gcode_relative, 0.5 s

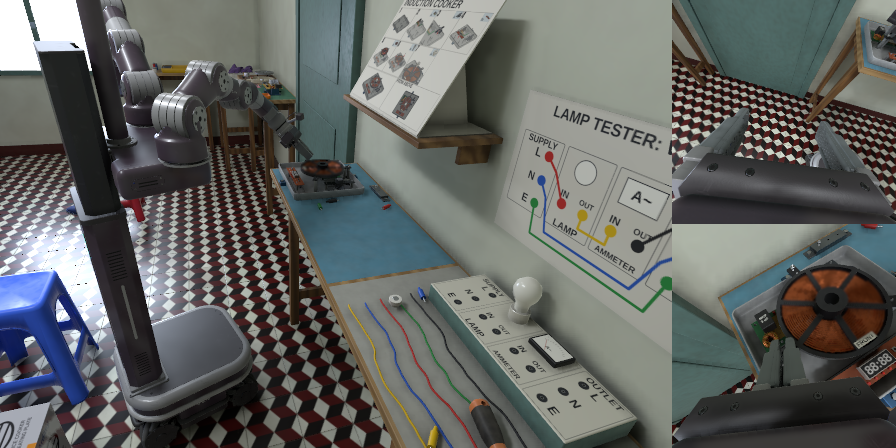R 596 59 73, 53 -47 -71, -67 -74 -1, 8. L 215 505 141, 74 -13 -66, -19 -98 -2, 94. Base. Camera -214 -1205 603, 53 70 -49, 81 -58 5

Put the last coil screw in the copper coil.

T1 G91 G1 X-6.1 Y5.3 Z12.0 A0.0 B0.0 C0.0 S19.8
